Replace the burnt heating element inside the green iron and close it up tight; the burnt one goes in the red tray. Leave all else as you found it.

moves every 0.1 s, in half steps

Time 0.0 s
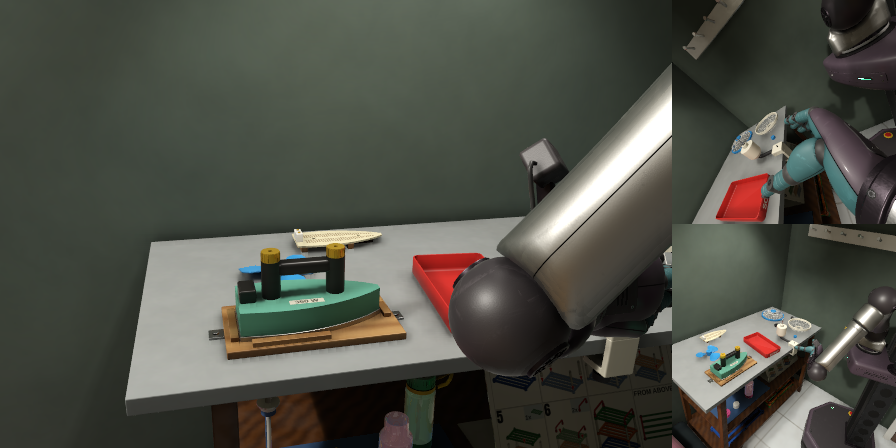C519 R561554383511525596599498489096t515488623i521606624m504606625r487607622l472604602e574473320

R502498499
hold
Ri501500500r500489501l500498501
Ri502500500m501500500r500458494l502476507
Ri502500500m502500500r502437467l506446496
Rm502500500r503450448l507439468
Rl505462455
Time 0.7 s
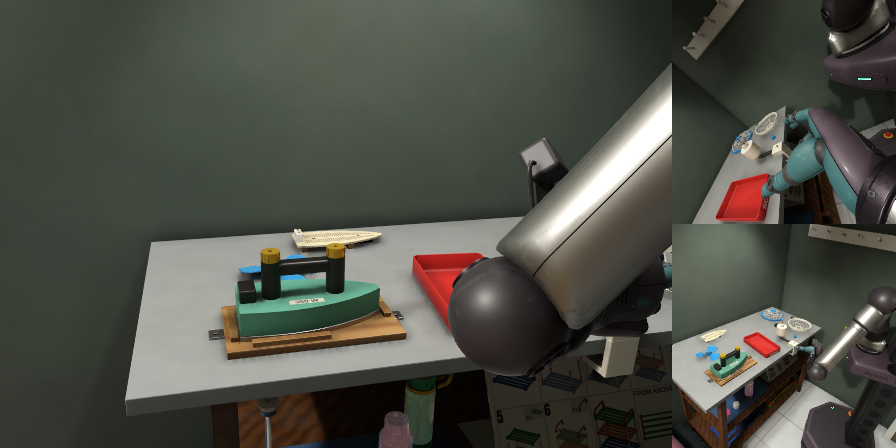C519 R561554383511525596599498489096t515488623i523605624m506606625r489543590l477549597e574473320

Rl501489465
Rl500500486
Rt500501500i500499500m500499500r500501495l500501494
R501496502500502506500t500512501i500485501m500488500
R499490503498504515500
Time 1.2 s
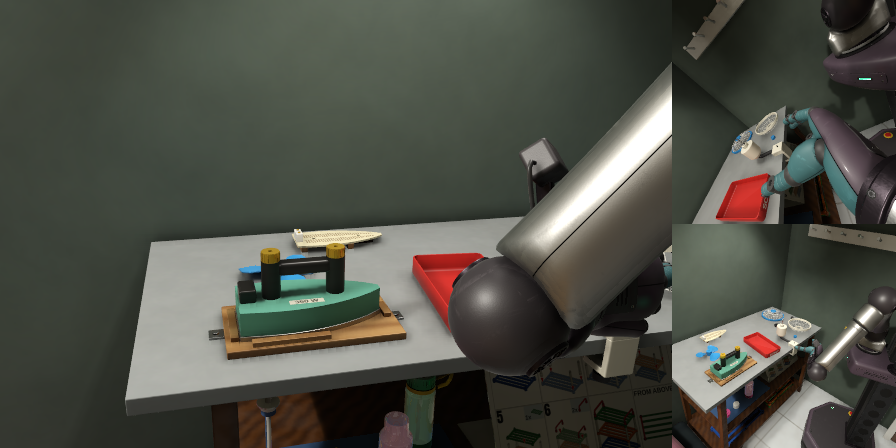C519 R561554383511525596599498489096t515489623i523604625m506605625r490540568l478538561e574472320

R494484506498506526500t500514501i501487500m500488500r500500499
R492478509496508535500t500512500i501489500m500488500
R488472510497512543500t500513500i500488500m500488500
R487468510497514549500t500513500i500488500m500488500
R483466514494516554500t500512500i500490500m500488500
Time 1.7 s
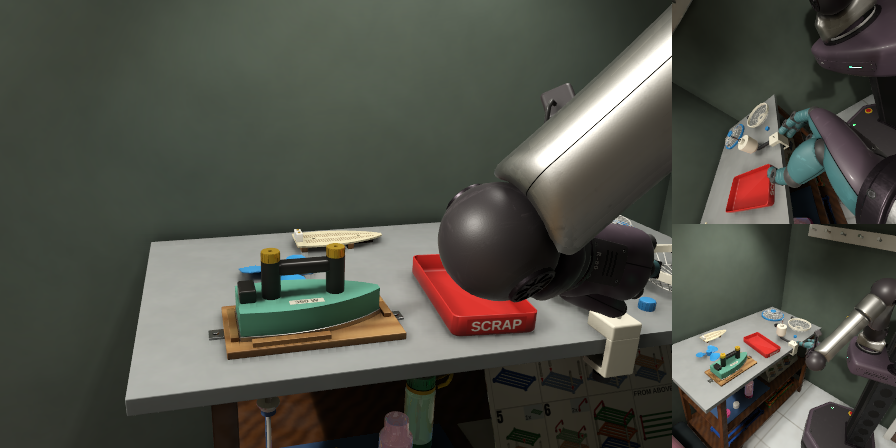C519 R558550385511530595596522482053t515512624i524579625m506582625r490540566l478539560e580465324

R484464516494520561500t500509500i500495500m500493500
R483460518493522565500t500502500i500497500m500495500
R483458518493526571500t500502500m500497500
R481456521492530574500t501511498i499493499m500493498r500500499l500501499
R481456521491532578500t500501500i500499500m500499500r500499500
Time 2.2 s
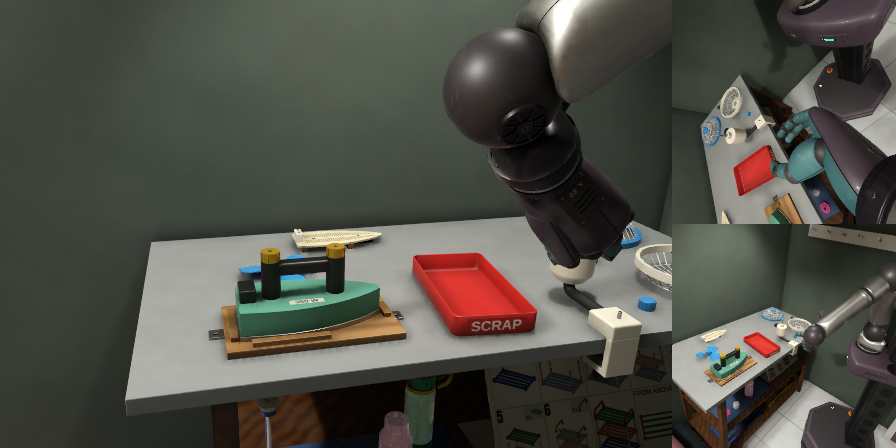C519 R555543388510538592576556468038t515520624i524573625m506573625r490540566l478539560e593455330

R482456522490536583500t501513497i499494499m500493498r500500498l501500498
R482456524489540585500t499496501i500503501m500502501r500500501l501500500e590458520
R483454526488544588500
R484456528488548590500r500500501l500500501
R486456529489552592500
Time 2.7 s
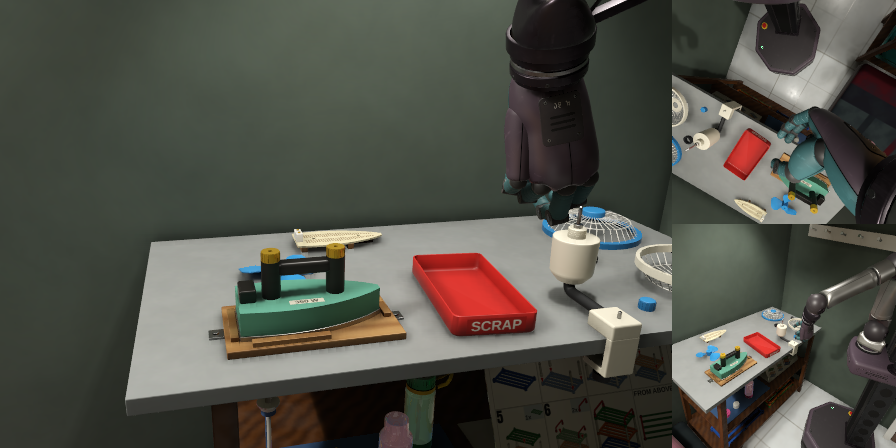C519 R550535392509550586522583449033t515523624i523572626m506572625r490540566l479539559e612446334

R489458533487556592500
R491460532485560593500
R494462535484564591500
R497464537484568591500
R499466538484572589500
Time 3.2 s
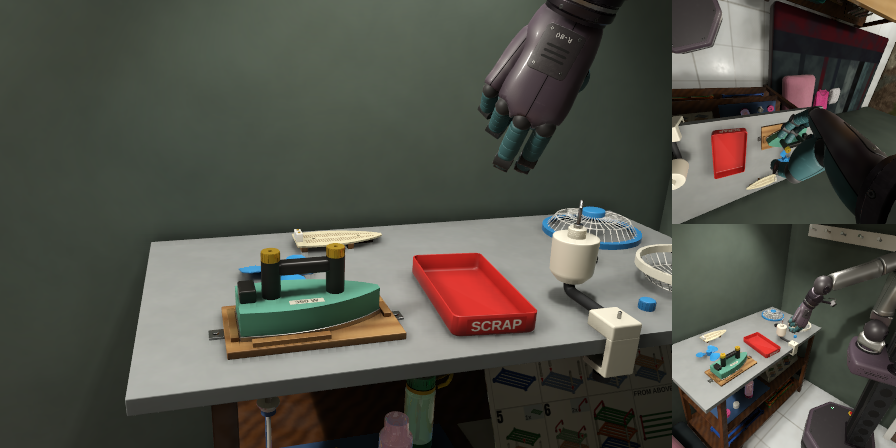C519 R548527400506564576441564451035t515522625i523572626m506572625r490540566l479539559e630443337

R501470537484576589500
R504474541483580587500
R505478536483574579500
R508482531485564565500
R508486525488556554500
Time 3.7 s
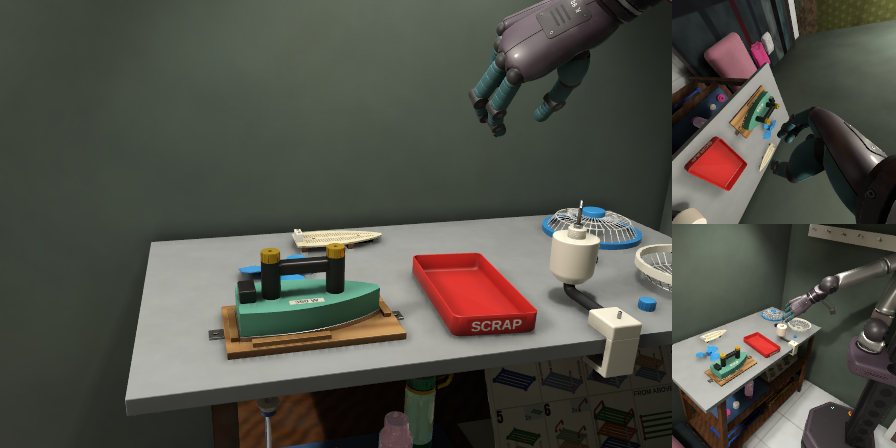C519 R548523407504575566401513491035t515522625i523572626m506572625r490540566l479539559e642442337

R507490523487552546500
R507492523488550543500
R509492522488550542500
R512494524488550542500
R512494526486556544500
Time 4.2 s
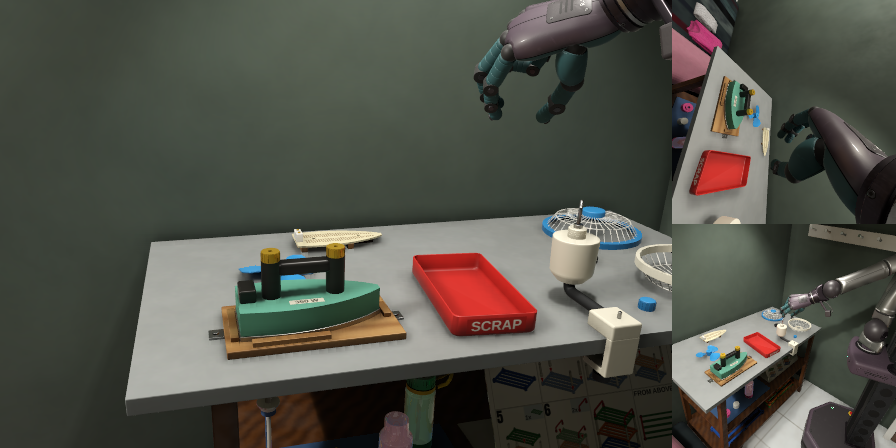C519 R549521411502582558405483527035t515522625i523572626m506572625r490540566l479539559e643442336

R516494531484568549500
R520494536481578554500
R525496538480586557500
R528498542480592557500
R531502540479594555500
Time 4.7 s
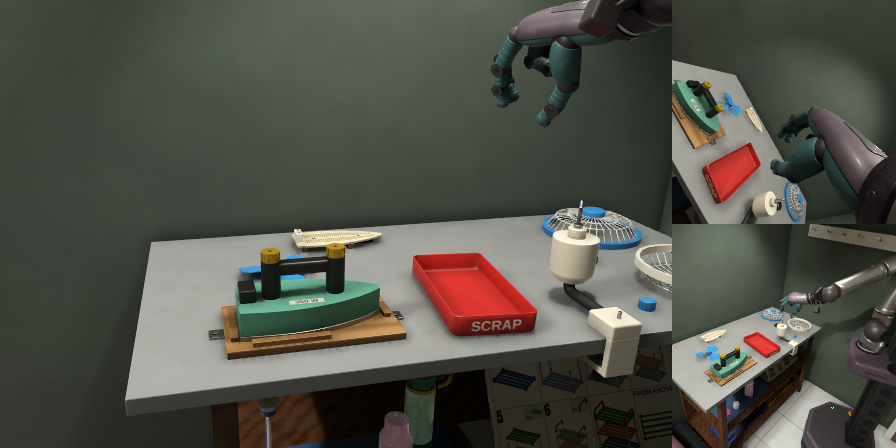C519 R553521418499589546443462573035t515522625i523572626m506572625r490540566l479539559e639442337

R533504540478594551500
R537508539478592544500
R539510536477590541500
R540512534478588536500
R539514532479584532500
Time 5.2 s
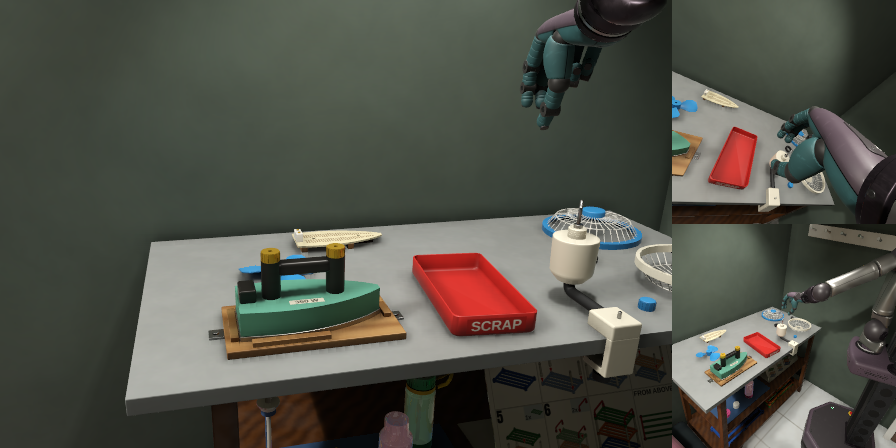C519 R560523425495594533512467594035t515522625i523572626m506572625r490540566l479539559e629443340

R539514530477580528500
R540514527479578526500
R537514524479572521500
R536516522481568519500
R536516520482562516500
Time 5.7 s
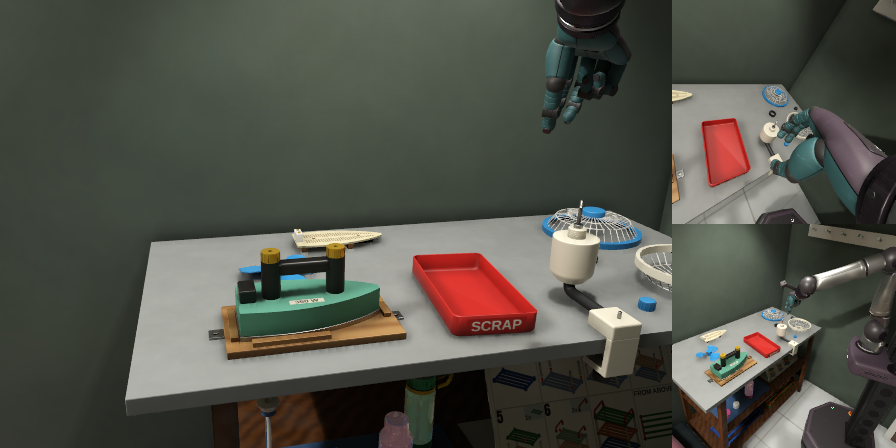C519 R567526431493597522564487576035t515522625i523572626m506572625r490540566l479539559e618445345

R535514518483558514500
R532512515485550511500e462514520
R529512514487544510500
R524510511488538508500
R521508508492530507500
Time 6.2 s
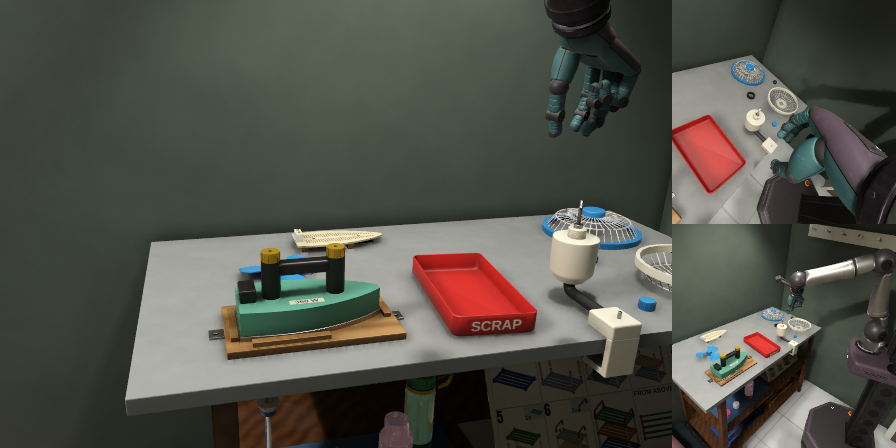C519 R573529434492599515587500550035t515522625i523572626m506572625r490540566l479539559e611447350

R514504504495520504500
R509502501
hold
hold
hold
hold
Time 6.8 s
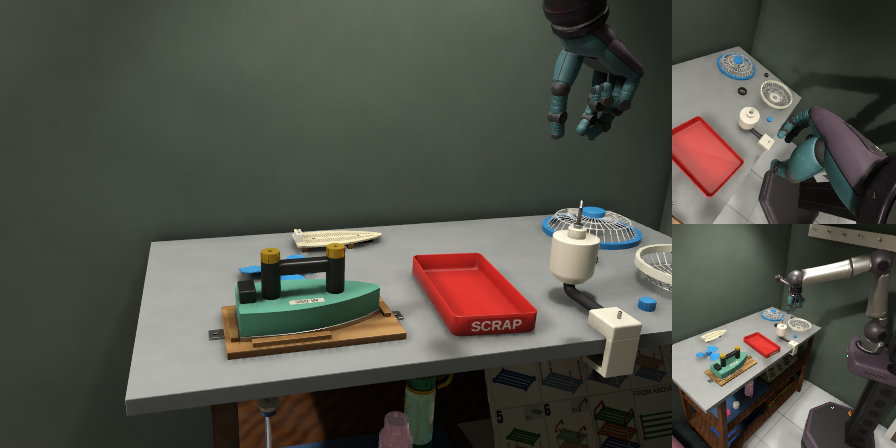C519 R574530434491599513591503542035t515522625i523572626m506572625r490540566l479539559e610448351

R504498499
R506498500
hold
R506498500
hold
R504498499
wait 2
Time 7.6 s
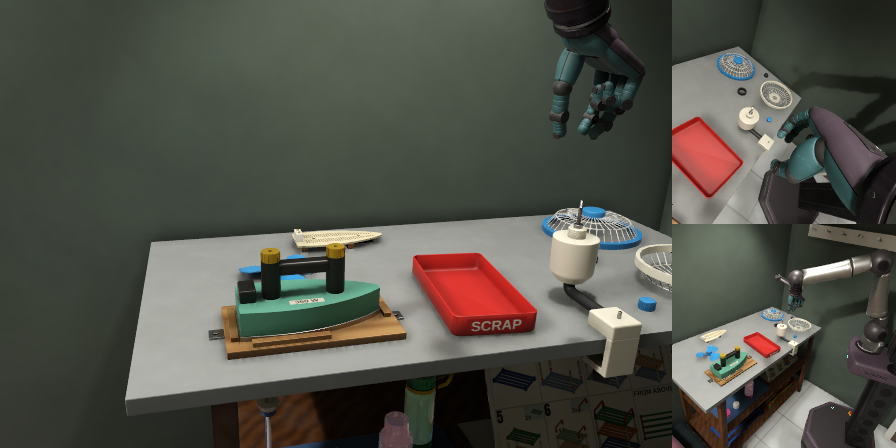C519 R575530434491599513591502542035t515522625i523572626m506572625r490540566l479539559e610448351

B503503500
B509509500
B517518500
B525527500
B532535500
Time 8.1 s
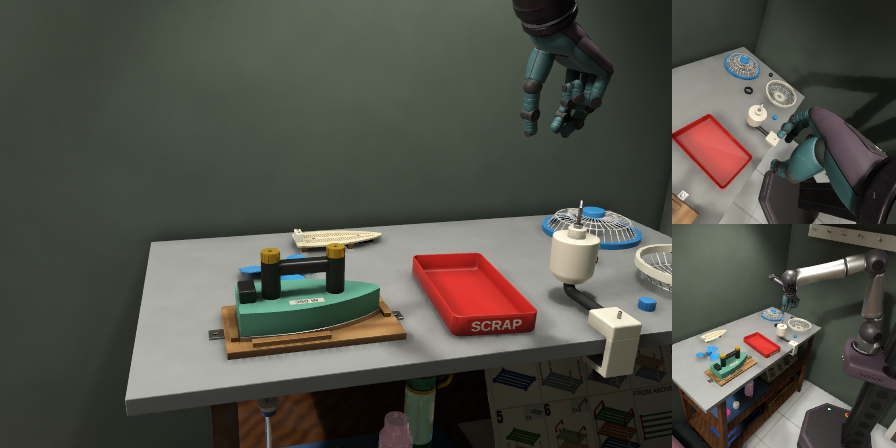C519 R563530436491599513591503542035t515522625i523572626m506572625r490540566l479539559e601448353

B537541500
B541544500
B544547500
B545548500
B545548500
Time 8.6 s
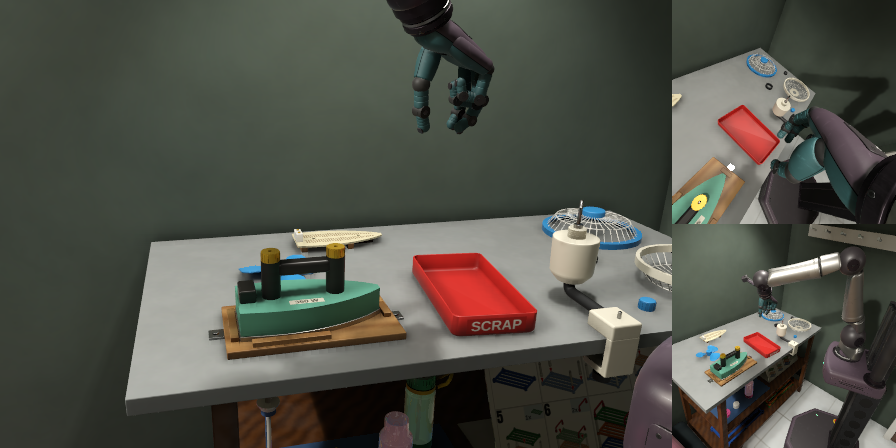C519 R529530442491599513591502542035t515522625i523572626m506572625r490540566l479539559e568448358

B543546500
B539542500
B534536501
B528530501
B521522500
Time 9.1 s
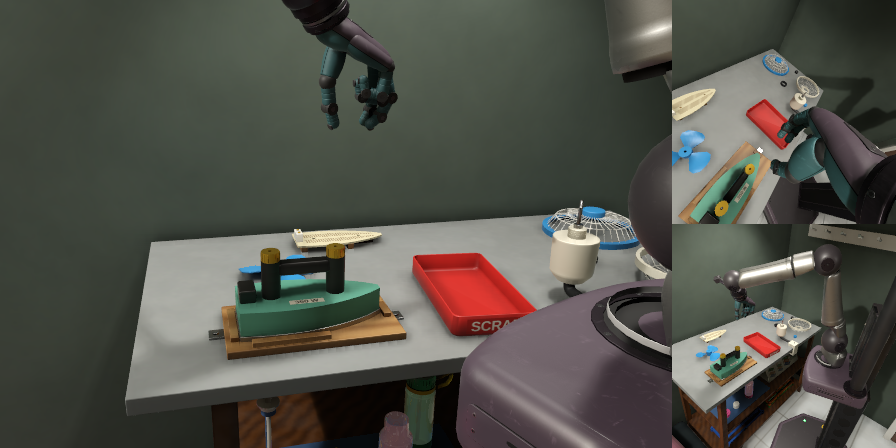C519 R502530447491599513591502542035t515522625i523572626m506572625r490540566l479539559e540448363

B513514499
hold
hold
hold
hold
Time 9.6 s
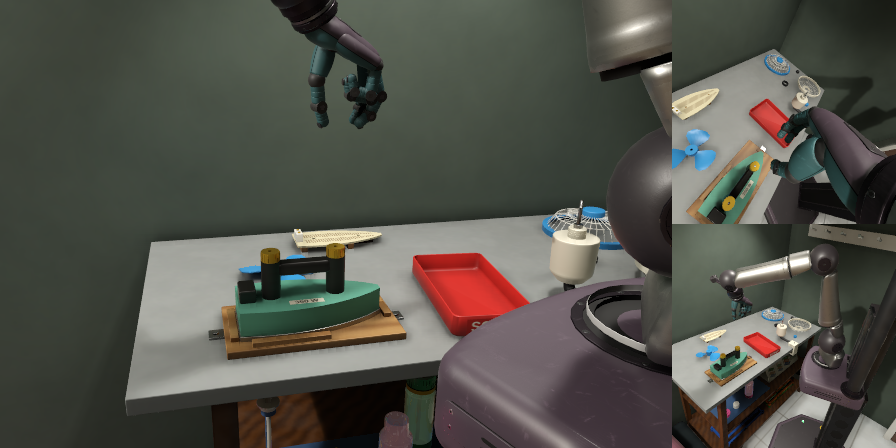C519 R500530448491599513591503542035t515522625i523572626m506572625r490540566l479539559e535448364

hold
hold
hold
hold
R504504499
R502516499e498518501
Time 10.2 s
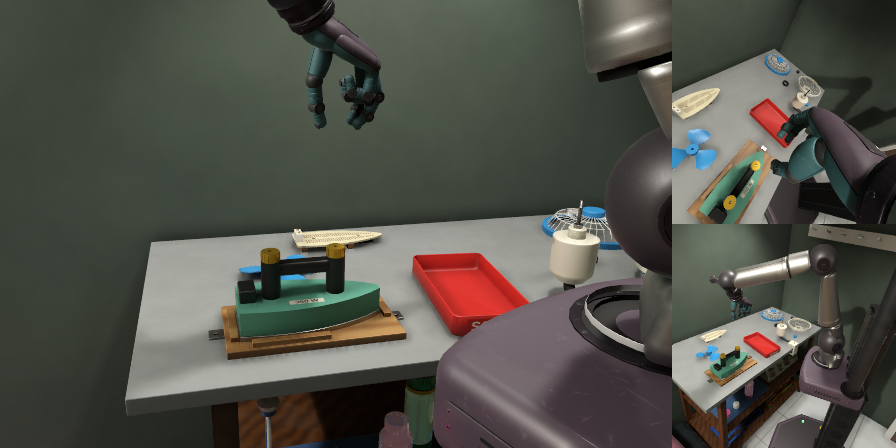C519 R500530448491599513591502542035t515522625i523572626m506572625r490540566l479539559e535448364

R502534499e498536501
R502552499e498552501
R502564499e497558503
R504564499e498558501
R504560499e498558501
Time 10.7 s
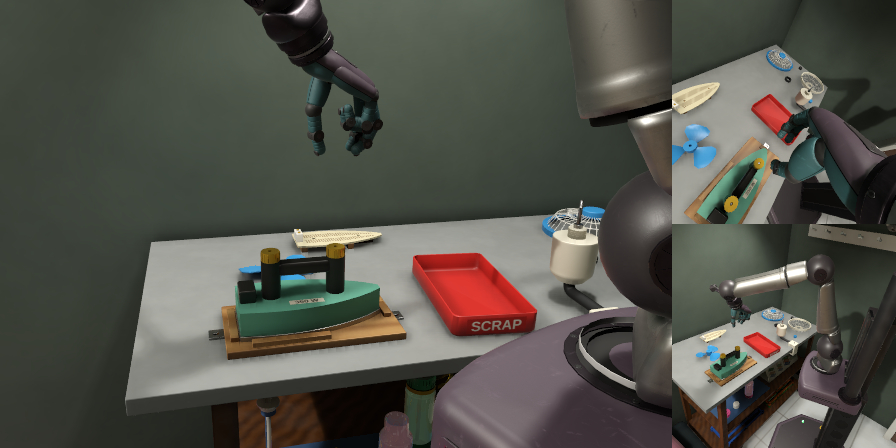C519 R499540448491599513591502542035t515522625i523572626m506572625r490540566l479539559e534457365

R504550501e502556499
R504538499e504550499
hold
hold
R502500499
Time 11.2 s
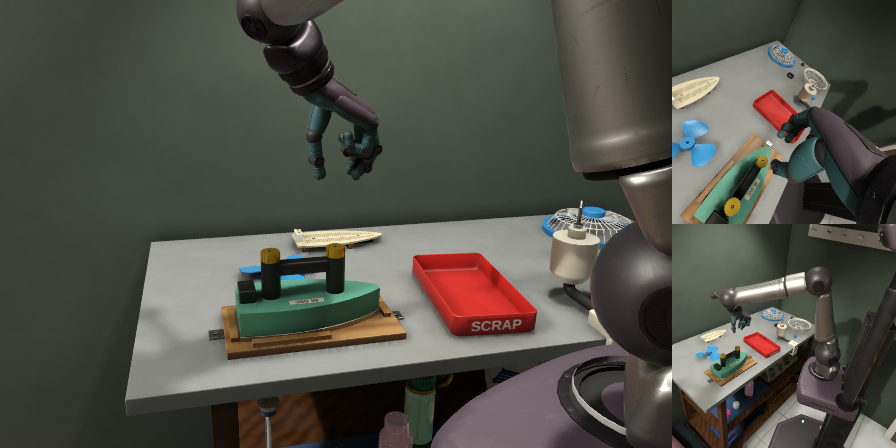C519 R500548448491599513591502542035t515522625i523572626m506572625r490540566l479539559e535466364

hold
hold
R502510499498512501500
R502520499494528502500
R503538501490552501500
R502552499486570502500
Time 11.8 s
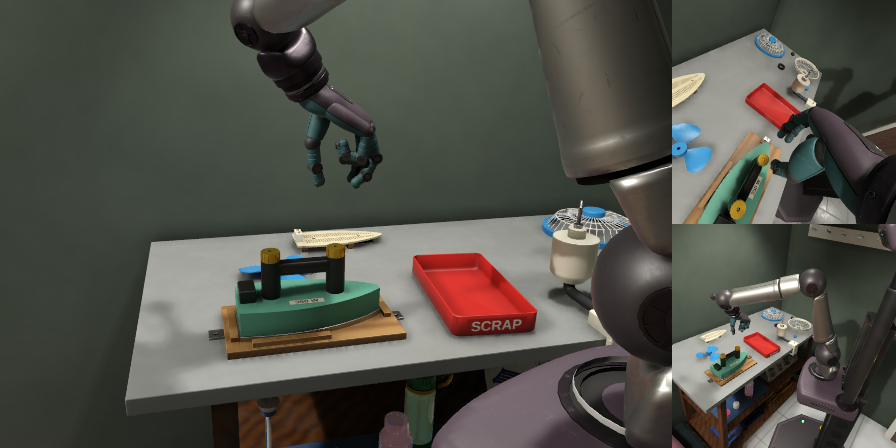C519 R499551448493599511597504525035t515522625i523572626m506572625r490540566l479539559e531468367

R502566499484590501500
R502574499481602500500
R502572499482600497500
R502566499484590497500
R502550499489570497500
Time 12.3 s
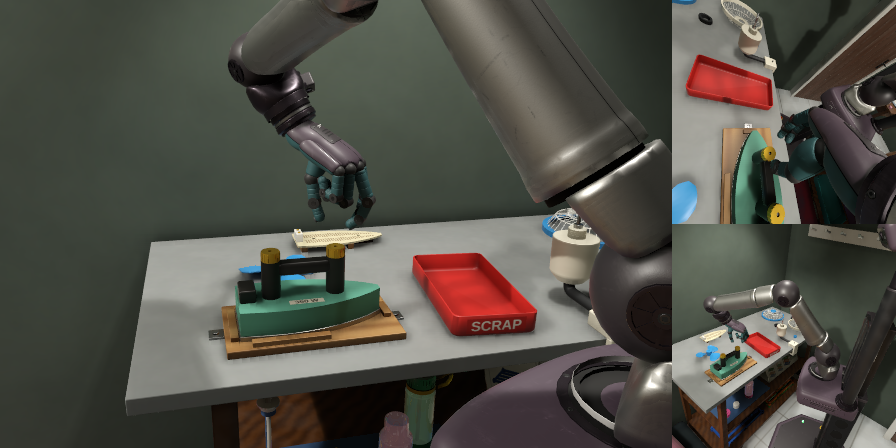C519 R499566447499600503591502459035t515522625i523572626m506572625r490540566l479539559e516481382

R504536499491552499500
R502520499496530499500
hold
R502502499
hold
hold
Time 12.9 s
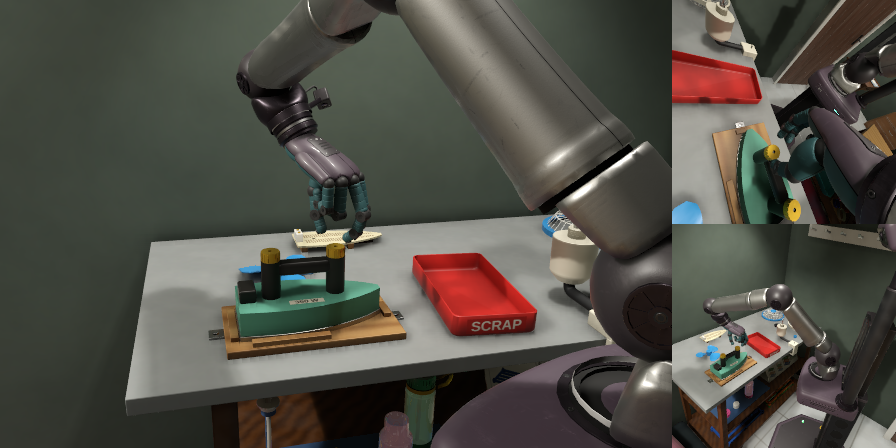C519 R499569447500600500583500444035t515522625i523572626m506572625r490540566l479539559e513486388

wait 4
R504514499
R503528497t500507500i500493500m500495500
R503536497
R502534499t500507500i500493500m500495500
R502524499t500506500i500493500m500495500
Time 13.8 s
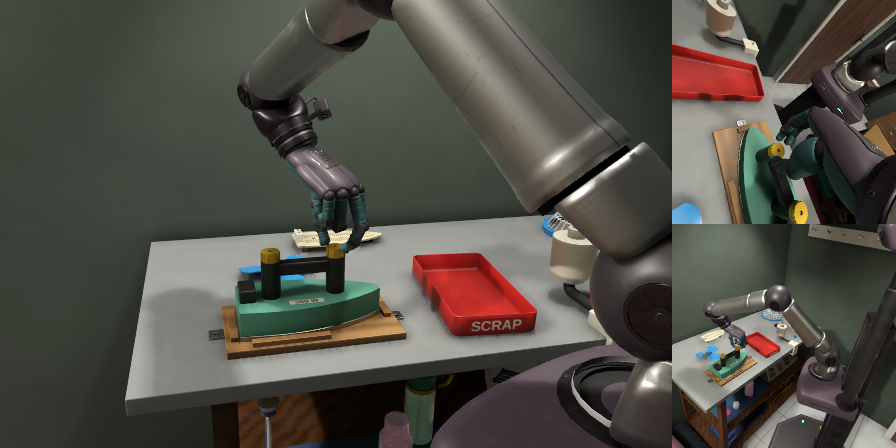C519 R499574447500600500583500444024t515528625i523565626m506567625r490540566l479539559e512487389

Rt501500500i500493500m500495500
Ri500495499m500495500
Ri500498499m500495500
Rm500495500
R502500499t500507499i500495499m500499499
Rt501514497i499492498m500496498r500500497l500500498
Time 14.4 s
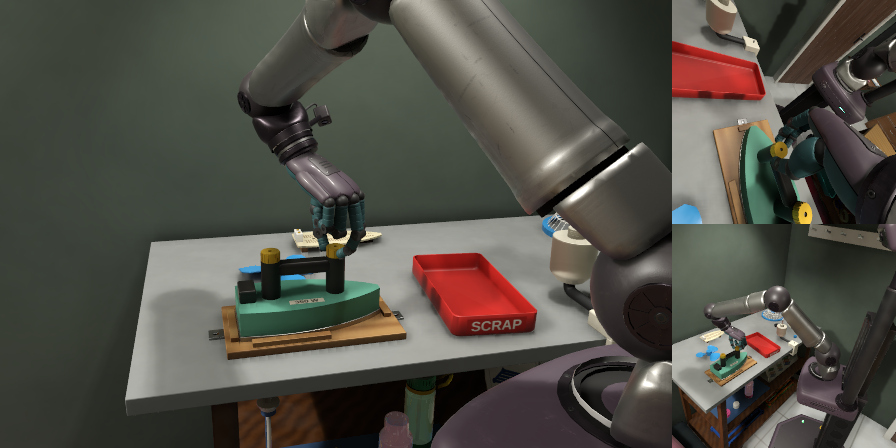C519 R500576447500600500583500444019t515527625i524561626m506562626r490540566l479539559e512488389

Rt501519494i498489496m500493496
R502500499499492498500t501514496i498491497m500494497r500500497l501500497
R502500499499480498500r500500497
R502500499500450500500r500500497l501501498
R502500499500414500500t501514496r500500497l500500498
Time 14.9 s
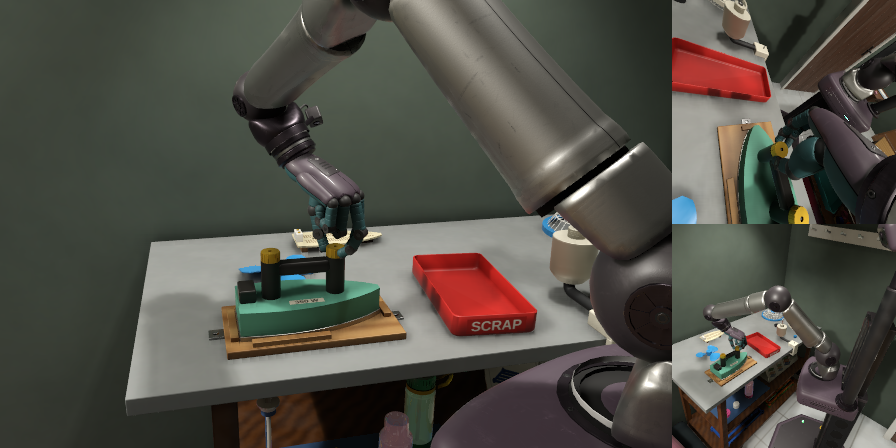C519 R499576447500600500591500458018t515528625i524561626m506561625r490540561l479540555e511487388

R502500499500384500500
R502500499500368500500t501516495i498490497r500500497l500500498e539440436
R502498499498362501500t502518495m500493497l500501498
R502498499500360500500t502519495i498489497r500501498l500501498
R501498497500358500500r499501498l500501498
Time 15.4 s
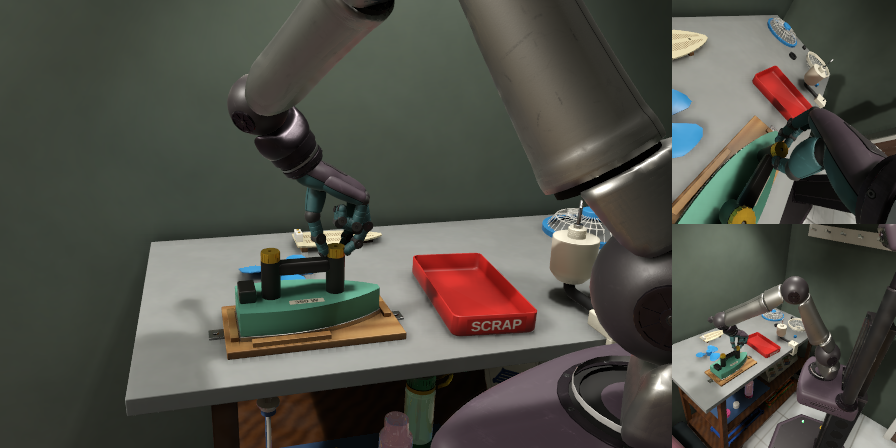C519 R500576447500600499589500546018t515528625i524560626m506561625r491540558l479541552e519476375

R501498497500358500500
R501500497500360500500t502519494r500501499l500501499
R501500497500360500500
R503500497501368502500
R503500497501384502500r499502499
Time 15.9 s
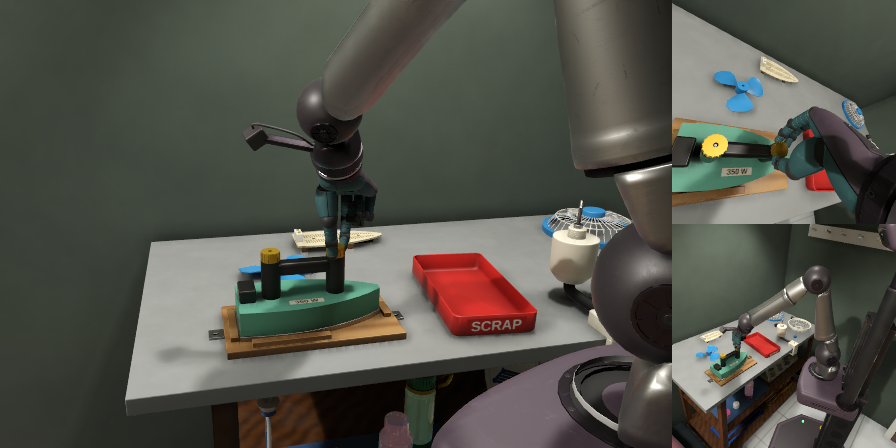C519 R499576447501600499512501599017t515528624i524560626m507561625r490541556l478542551e537466367

R503500497501400502500
R503500497501412502500
R503500497501426502500
R504500499501438502500
R504500499501446502500e565502540
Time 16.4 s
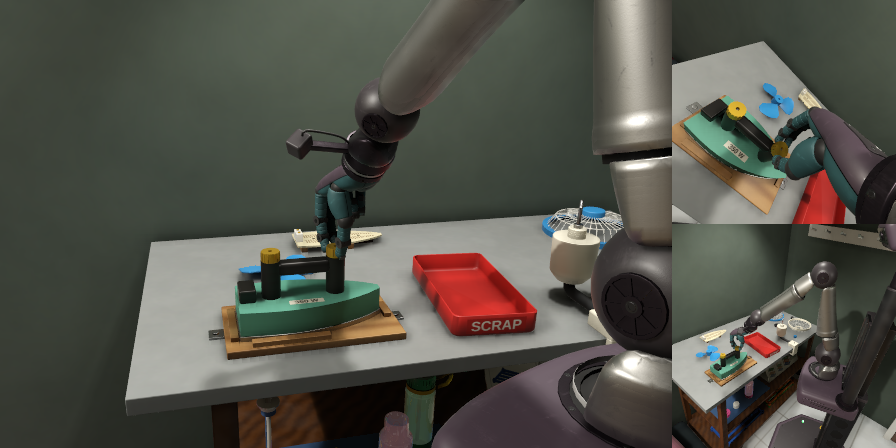C519 R499576447501600500456501590017t515529624i524561626m507562625r490543556l478542551e550463371

R506500498500448500500
R504500499498448501500e577512553
R504500499498444501500
R504500499498438501500e599528570
R504500499499434503500e603538575
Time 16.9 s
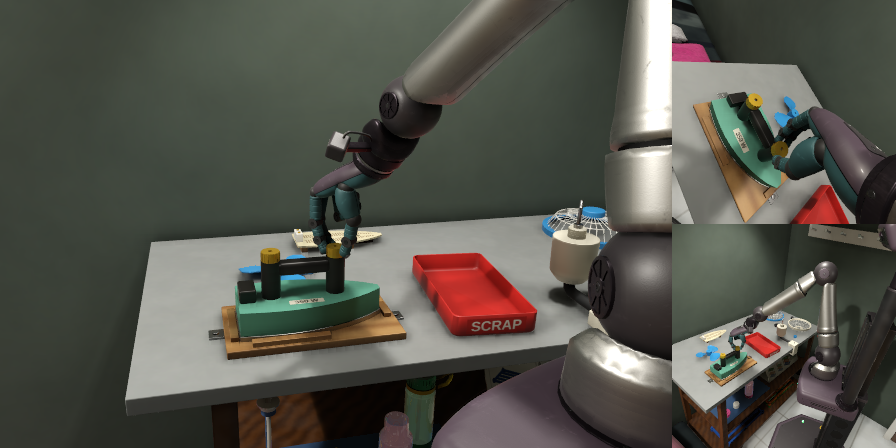C519 R499576447502600500425501566017t515529624i524561626m507562625r490543556l478542551e566466382

R504500499497430503500
R504498499497412503500
R504498499497390503500
R504498499497372503500
R504498501497364503500
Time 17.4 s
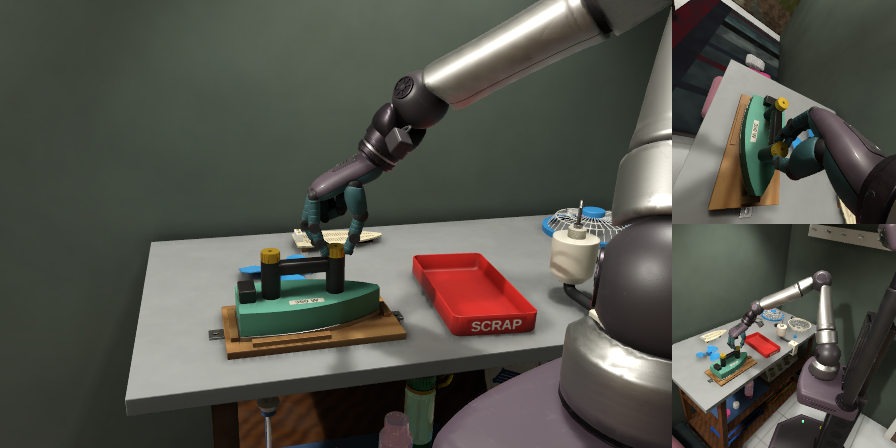C519 R499576447501600500400501501017t515529624i524560626m507562625r490543556l478542551e588481401

R504498501497360503500
R504498501499360503500
R504498501498360501500
R504498499498360501500
R504498499498360501500
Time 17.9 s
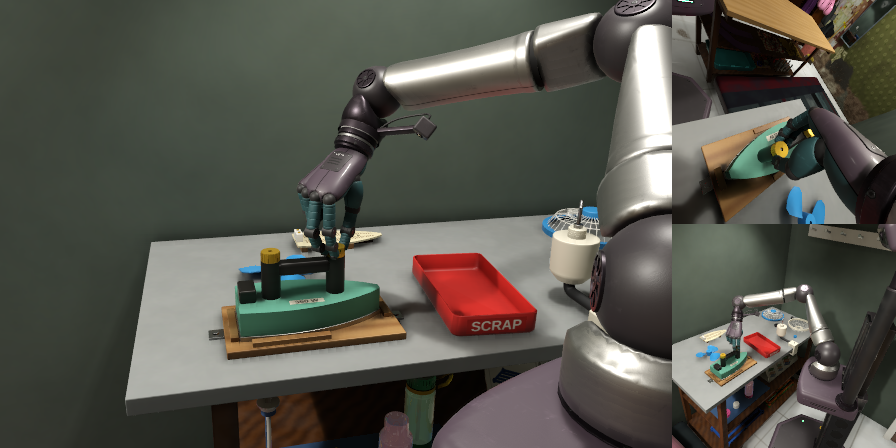C519 R499576447500600500444500417017t515529624i524561626m507562625r490543556l478542551e585504423

R502498499497364499500t502514496i498490496m499493497
R502498499497390499500t501505499i499496499m500497499
R502498499499422498500t500499500i500501500m500501500
R502498499499458498500t500497500i500503500m500503500
Rt499496500i500505500m500505500
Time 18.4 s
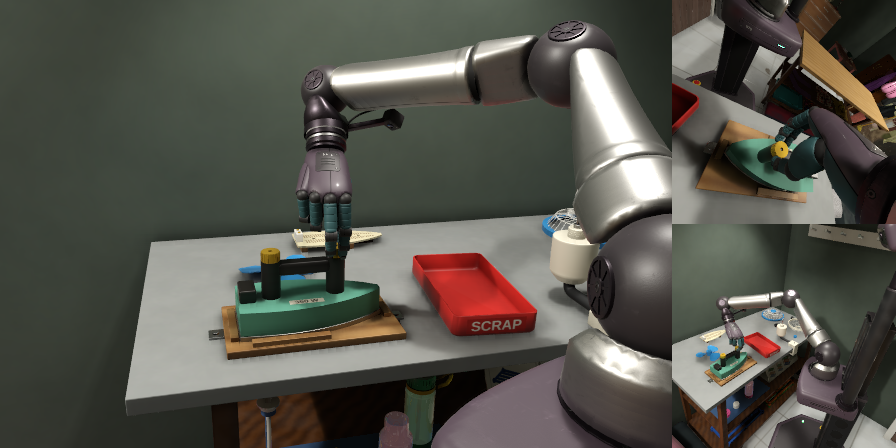C519 R499576447500600500502500400022t516527625i524563626m506563625r490543556l478542551e569511430

R502500499500494500500t499494500i499510499m500507500r500499502l500500502
R502498499500498500500t500498500i500507499m500505500r500498506l500499504
Ri500503499m500502500r500499504l501497504
R501498497t500502500i500499500l501498505
Rr500498504l500500503
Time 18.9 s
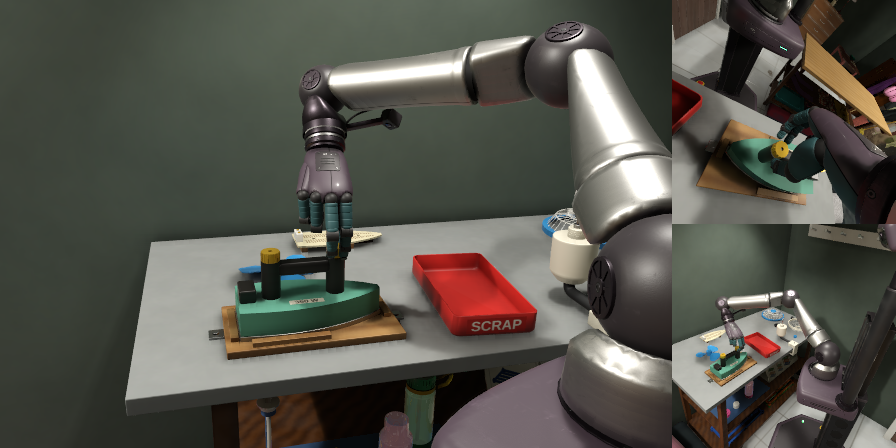C519 R500576447500600500505500400031t515524625i524570625m506569625r490541561l478539557e568511430

R501500497500502500500l500500503
R501500497500514500500
R501500497500530500500r500500502
R501500497502566499500l501500501
R501498497503604501500r500501501
